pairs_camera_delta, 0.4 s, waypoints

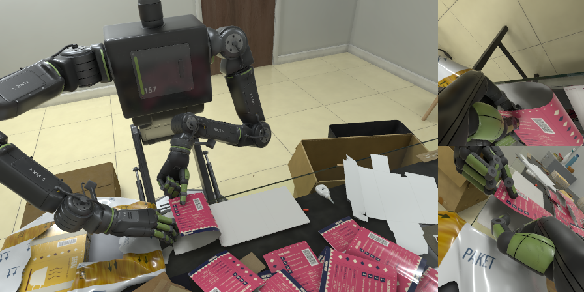R -169 237 811, 24 73 64, 93 -37 7, 8, tips 60 79 82, 21 101 126, 4 103 125, -13 96 122, -28 91 108. L -100 152 847, 24 75 -62, 58 -62 -53, 0, tips 11 -41 125, 18 -51 126, 6 -45 62, -10 -43 56, -22 -42 51. Camera 660, -5 -81 -58

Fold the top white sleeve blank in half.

R: position x=+0 y=+4 z=-2 rotation rx=-0.1 ry=-0.2 rz=+0.5 grip=-1 thumb thumb_x=+0 thumb_y=+0 thumb_z=+0 index index_x=+0 index_y=+2 index_z=-1 middle middle_x=+0 middle_y=-2 middle_z=+0 ring ring_x=+0 ring_y=+0 ring_z=+0 little little_x=+3 little_y=+0 little_z=+0 | L: position x=-11 y=+23 z=+10 rotation rx=+11.0 ry=+13.2 rz=-16.5 thumb thumb_x=+5 thumb_y=-14 thumb_z=-5 index index_x=+1 index_y=+13 index_z=-5 middle middle_x=+0 middle_y=+0 middle_z=+0 ring ring_x=+0 ring_y=+0 ring_z=+0 little little_x=+0 little_y=+0 little_z=+0
